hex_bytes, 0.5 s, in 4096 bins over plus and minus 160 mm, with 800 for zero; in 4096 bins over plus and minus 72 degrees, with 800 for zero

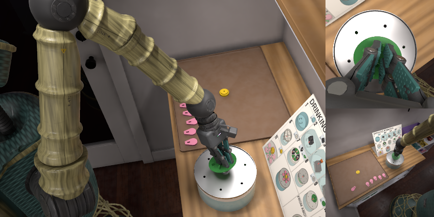R 39 974 630, 23 94 -25, -72 -1 -69, 8. Base. Camera 1142, -12 74 66, 99 16 0

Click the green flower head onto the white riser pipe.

7ED80084281480A7F8FF8800800800
